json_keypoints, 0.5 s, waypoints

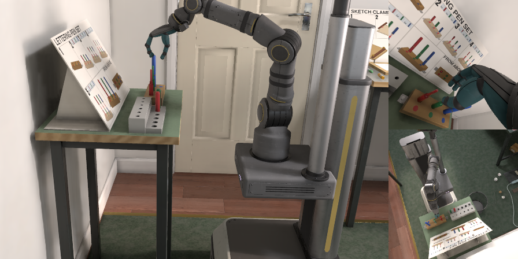R 473 -35 171, 10 -7 -99, 96 -24 12, 24, tips 12 21 104, 18 58 105, 3 58 105. Base. Camera 371 1404 472, -2 -93 -37, -100 1 4
{"arm": {"points": [460.6, -26.9, 290.0, 451.7, -30.1, 168.3, 494.5, -40.8, 173.6], "thumb": [12.2, 20.6, 104.3], "index": [18.1, 57.5, 104.7], "middle": [3.3, 57.8, 104.9]}, "base": [0.0, 0.0, 0.000]}

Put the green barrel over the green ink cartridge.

{"arm": {"points": [460.3, 34.1, 282.1, 441.6, 27.5, 161.7, 484.9, 37.1, 162.6], "thumb": [12.3, 20.6, 104.3], "index": [18.1, 57.6, 104.7], "middle": [3.3, 57.4, 105.3]}}
